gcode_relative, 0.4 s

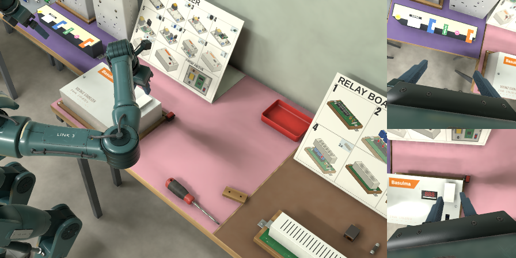R 504 -241 161, 32 8 -94, 30 -95 2, 40. L 447 219 184, 43 -1 -90, 0 -100 1, 110. Base. Camera -177 -1083 1214, 48 44 -76, 67 -74 0

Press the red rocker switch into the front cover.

T1 G91 G1 X24.9 Y-20.1 Z-11.6 A-2.6 B7.3 C25.9 S39.9
